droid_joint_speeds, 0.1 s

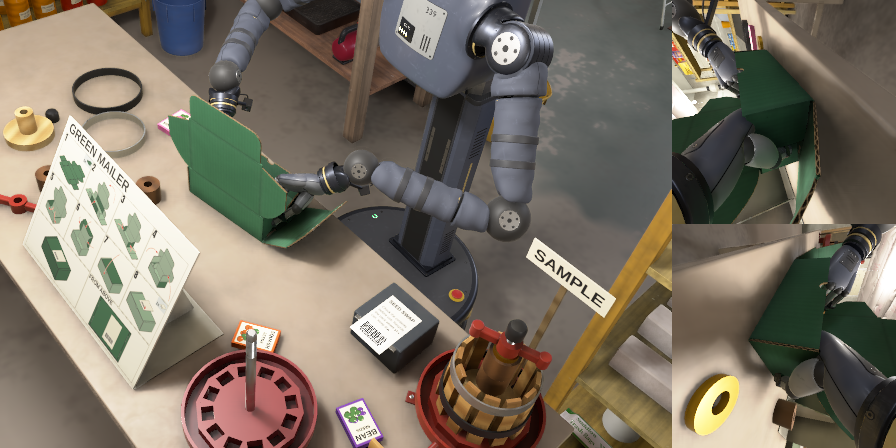R joints 32 45 -52 100 69 -33 -80, 562 -130 23, 72 9 -69, -12 99 0, 5, tips 15 36 123, 21 56 125, 4 57 125, -13 58 122, -27 58 109. L joints 23 35 -53 113 12 -45 -34, 523 71 26, 77 14 -62, -14 99 4, 0, tips 14 -43 123, 16 -55 126, 4 -53 125, -12 -50 121, -27 -53 108. Torso joints 688. Base. Camera 1146 917 1140, -47 -50 -73, -79 61 10

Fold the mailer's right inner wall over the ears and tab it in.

[-0.07, 0.01, 0.09, 0.19, -0.48, -0.05, 0.37, 1.00, 0.005, 0.014, -0.010, 0.000, -0.010, -0.010, 0.000, -0.010, 0.000, 0.000, 0.000, 0.000, 0.000, 0.000, 0.000, -0.02, 0.01, 0.01, 0.04, -0.03, -0.01, 0.01, 1.00, 0.000, 0.000, 0.000, 0.000, 0.000, 0.000, 0.000, 0.000, 0.000, 0.000, 0.000, 0.000, 0.000, 0.000, 0.000, 0.001, 0.000, 0.000, 0.00]
